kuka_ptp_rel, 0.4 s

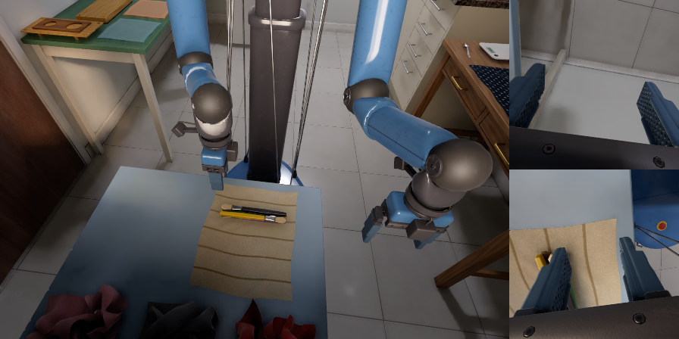R joints -23 -5 117 0 -112 -67, 371 -94 186, 0 0 -100, -100 0 0, 50. L joints 10 15 100 0 -114 -10, 505 292 220, 0 0 -100, 0 100 0, 94. Torso joints 705. Base. Camera 794 29 727, -65 -6 -76, -12 99 3

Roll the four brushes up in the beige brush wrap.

R: PTP_REL {A1 0.01, A2 -0.19, A3 0.01, A4 0.10, A5 0.33, A6 0.00}
R: GRIP(46.3)
L: PTP_REL {A1 -1.20, A2 -1.46, A3 1.72, A4 -0.02, A5 -0.22, A6 -2.81}
L: GRIP(54.0)
